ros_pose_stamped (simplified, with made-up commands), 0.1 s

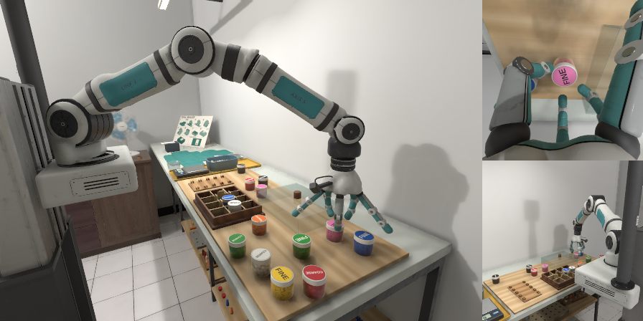R 644 -359 933, 2 2 -100, 81 59 3, 57, tips 0 -37 147, 113 -37 129, 22 29 146, -21 30 147, -112 -37 130. Base. Camera 138 -745 1264, 45 85 -25, 88 -48 -4
pose: {position: {x: 0.6435, y: -0.3587, z: 0.9334}, orientation: {x: 0.452, y: 0.892, z: 0.015, w: 0.007}}
gripper: {position: 0.0573}
thumb: {thumb_x: 0.0000, thumb_y: -0.0367, thumb_z: 0.1468}
index: {index_x: 0.1131, index_y: -0.0367, index_z: 0.1288}
middle: {middle_x: 0.0217, middle_y: 0.0295, middle_z: 0.1463}
ring: {ring_x: -0.0214, ring_y: 0.0297, ring_z: 0.1469}
little: {little_x: -0.1125, little_y: -0.0366, little_z: 0.1295}
base: {forward: 0.0000, left: 0.0000, turn_left: 0.000}

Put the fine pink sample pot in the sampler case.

pose: {position: {x: 0.6437, y: -0.3589, z: 0.9221}, orientation: {x: 0.452, y: 0.892, z: 0.015, w: 0.007}}
gripper: {position: 0.0574}
thumb: {thumb_x: 0.0000, thumb_y: -0.0366, thumb_z: 0.1461}
index: {index_x: 0.1132, index_y: -0.0367, index_z: 0.1287}
middle: {middle_x: 0.0218, middle_y: 0.0296, middle_z: 0.1463}
ring: {ring_x: -0.0217, ring_y: 0.0302, ring_z: 0.1469}
little: {little_x: -0.1119, little_y: -0.0365, little_z: 0.1303}
